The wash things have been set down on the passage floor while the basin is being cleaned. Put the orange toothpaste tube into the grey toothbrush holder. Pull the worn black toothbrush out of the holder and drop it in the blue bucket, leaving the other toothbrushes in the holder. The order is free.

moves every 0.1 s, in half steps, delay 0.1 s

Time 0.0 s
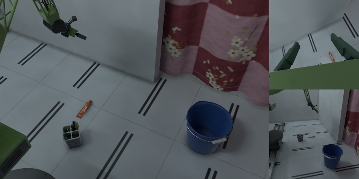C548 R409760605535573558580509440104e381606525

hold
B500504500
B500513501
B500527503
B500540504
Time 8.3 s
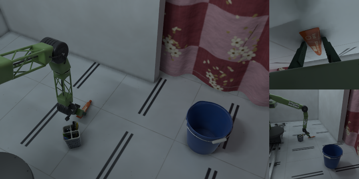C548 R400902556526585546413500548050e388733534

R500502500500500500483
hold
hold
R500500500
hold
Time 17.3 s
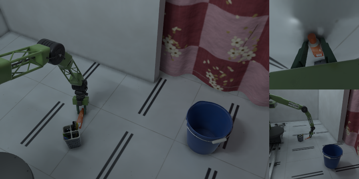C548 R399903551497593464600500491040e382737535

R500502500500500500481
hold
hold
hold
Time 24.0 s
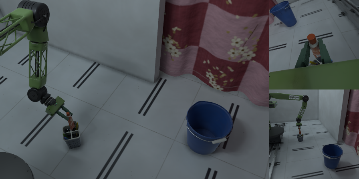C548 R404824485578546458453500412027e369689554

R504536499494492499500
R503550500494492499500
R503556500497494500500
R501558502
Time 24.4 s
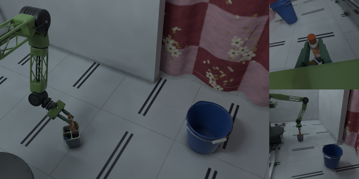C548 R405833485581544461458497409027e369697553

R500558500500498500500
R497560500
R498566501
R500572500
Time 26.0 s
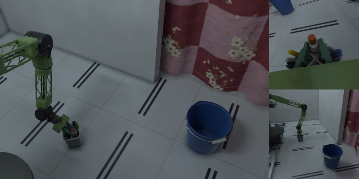C548 R405867486581544462459497409034e366730545

hold
R498496501
R494488502
R488476505
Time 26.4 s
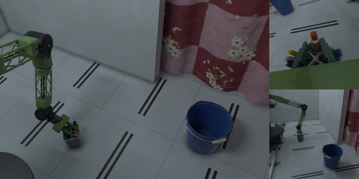C548 R405867486581544462459497409039e366730545

R481464508
R478454511
R475444513
R476446512
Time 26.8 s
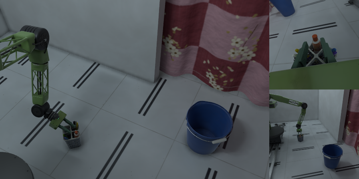C548 R401858488581544462459497409039e362723549

R480452511
R487466506
R491476505
R494488502
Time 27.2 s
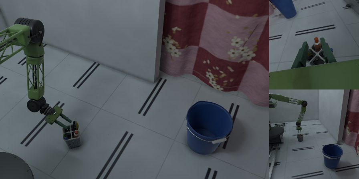C548 R397849490581544462459497409039e356714553

hold
R500500500
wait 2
R498502504498494501497
R497504513497488503493
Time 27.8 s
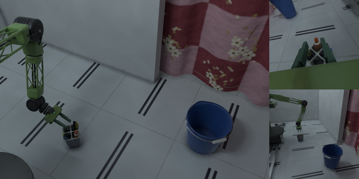C548 R396848490581544462459497409039e355712554

R493508524495476504500
R489512534492464506494
R486516543489454506500
R484516547489450506500
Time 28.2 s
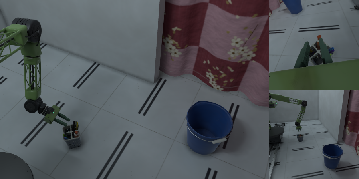C548 R395850494585546474475492404026e351714554

R486520545489452506500
R493524542491458505500
R508536532493468504500
R523546522496478501500
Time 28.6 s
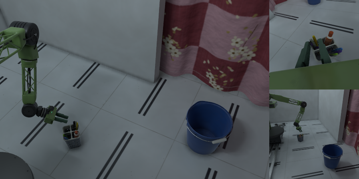C548 R392854504588548500509484402026e348720554

R531548513
R532542505500496500500
R525530503
R517520502
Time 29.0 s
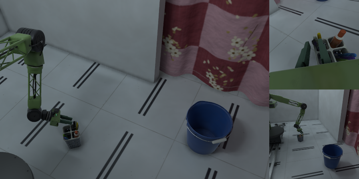C548 R399864507587549507518482403026e358729548

hold
hold
hold
R500500500500500500474
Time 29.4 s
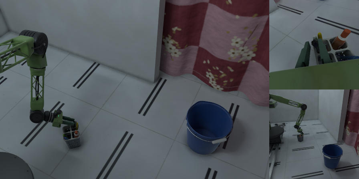C548 R400866507587549508519482403026e359730548

hold
hold
hold
hold
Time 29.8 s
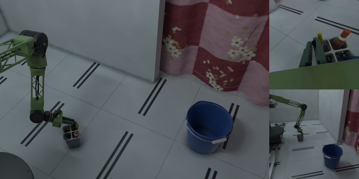C548 R400866507587549508519482403010e359730548

hold
R500494500
R501482502
R505466503
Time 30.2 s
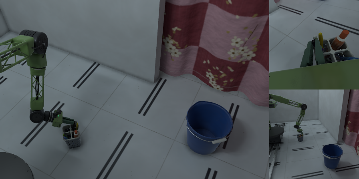C548 R400864507587549508519482403009e359728548

R508450506
R508432509
R508418509
R506404511
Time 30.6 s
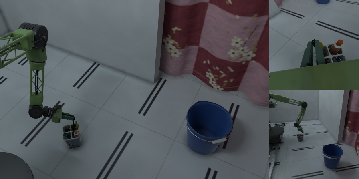C548 R402853509587549508519482403009e361720550

R507394512
R512392518
R524398527500500500500
R540414542501498502500
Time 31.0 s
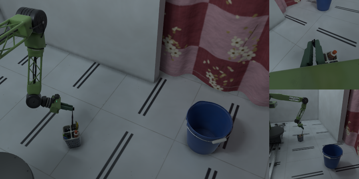C548 R404831512587549508519482403009e363699554

R558434558503496503500
R571454571504496502500
R576468577504496502500
R577476579504494502500
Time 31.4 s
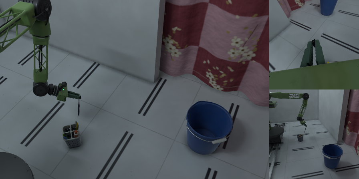C548 R417818525586550511521484404009e374678553

R579476578504494502500
R579476580505494503500
R577476579504494505500
R577476579504494505500
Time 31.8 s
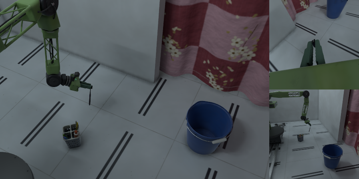C548 R436813544584552516525488404009e389665546

R579476578503494503500
R580476579504494502500
R580476579505494503500
R577476579504494505500
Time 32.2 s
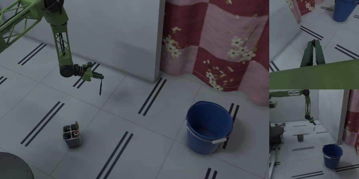C548 R451808558583553520529490405009e395660542

R576476577504494505500
R577476579504494505500
R577476579504494502500
R577476579504494502500
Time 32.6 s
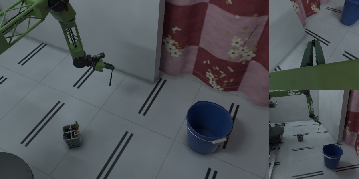C548 R468803575580555524533493406009e402656538

R577478579504494505500
R579478578504494505500
R577476579504494505500
R573478577
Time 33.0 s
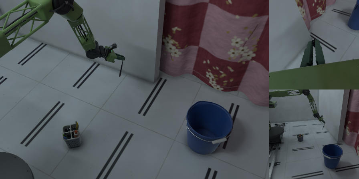C548 R485798591578556528536496407009e408657534

R572478573503496503500
R563484565503496503500
R553484552504496502500
R536488541504496502500
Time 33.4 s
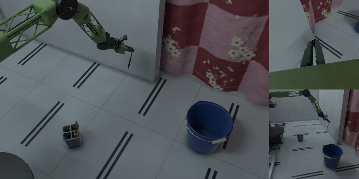C548 R501793607576557531539499408009e413663531

R523494525
R511500514
hold
R500500500
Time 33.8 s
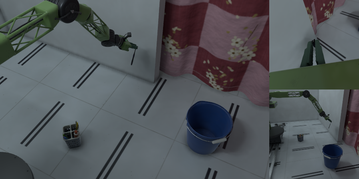C548 R505792610575558533540500408009e414666531

hold
hold
B500497497
B499489490
B499476480
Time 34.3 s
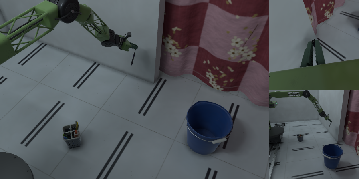C548 R505792610575557533540500408009e415666530

B500464469
B500454460
B501446453
B503441448
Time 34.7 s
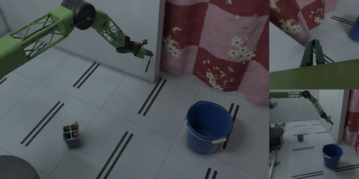C548 R536792586578557526532500405009e439666514

B505440446
B508442447
B510446451
B510452456
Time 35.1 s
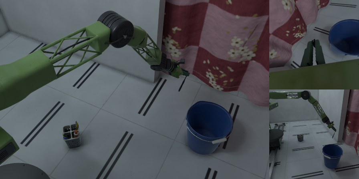C548 R589792537581558514517500401009e482666482

B509461463
B508472472
B506483482
hold
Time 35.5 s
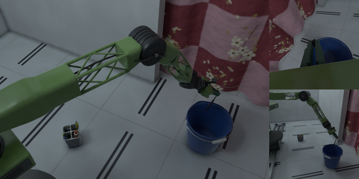C548 R623792500582558505506500400009e511666456

hold
hold
hold
hold
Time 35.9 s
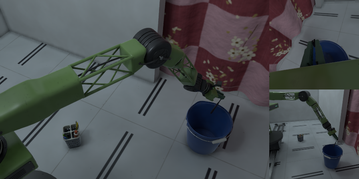C548 R626792496582557504504500400009e513666454

hold
hold
R499510498
R500526497
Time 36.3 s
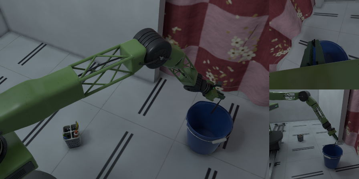C548 R626792496582557504504500400009e514666454

R501550494
R502568490
R500584487
R501592489
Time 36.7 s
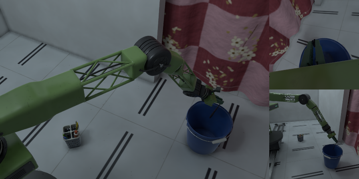C548 R627806494582558503504500400009e514679453

R501596489
R501598486500502500500
R500594487
R498588488
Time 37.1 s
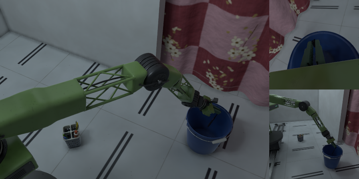C548 R627824491582558503503500400009e514695451

R500574490
R501560492
R501540494
R500524497499500498526
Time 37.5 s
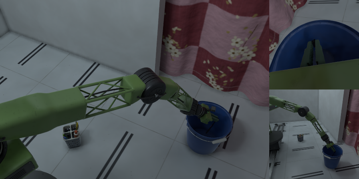C548 R627840489582558503503500400009e511715448

R500510500
hold
hold
R500500500
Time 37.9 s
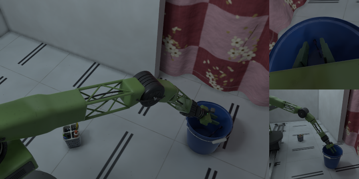C548 R627841489582557502503500400035e510718448

hold
hold
hold
hold
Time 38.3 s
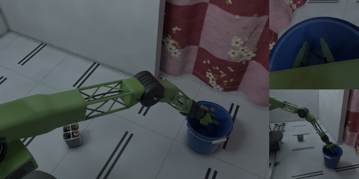C548 R627841489582557502503500400035e510718448

hold
hold
hold
hold
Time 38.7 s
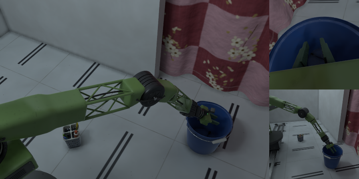C548 R627841489582557502503500400035e510718448

hold
hold
hold
hold
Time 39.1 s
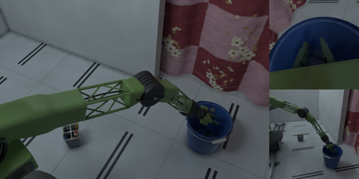C548 R627841489582557502503500400035e510718448

hold
R497492500
R492480499500500503504
R484460500498500504500
R479446499497500505506
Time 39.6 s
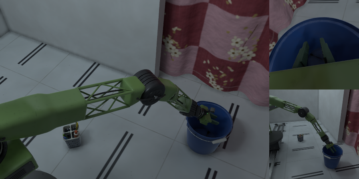C548 R626839489582558502503499400038e511714448

R473430499496498508500
R467418498495498509504
R466416497493498511500
R469428497495500509500
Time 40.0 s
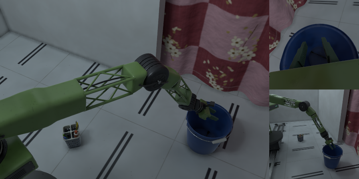C548 R621825489579561502505497400048e514692452

R476442496495500507500
R480454498497500505500
R487468497497500505500
R493480498498500504503
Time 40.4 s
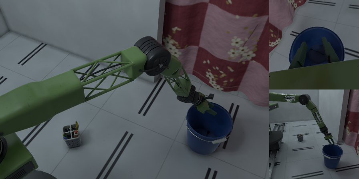C548 R615812489576565500506494400048e514674454

R497492500
hold
hold
hold
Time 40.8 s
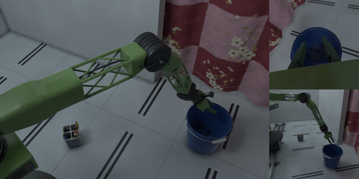C548 R614809488575567500506493400051e514670454

hold
hold
hold
hold
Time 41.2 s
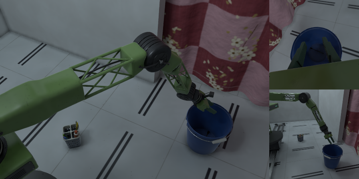C548 R614809488575567500506493400051e514670454

hold
hold
hold
hold
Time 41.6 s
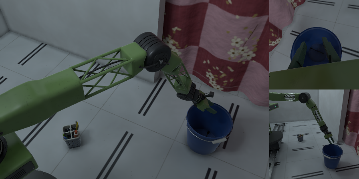C548 R614809488575567500506493400051e514671454

done
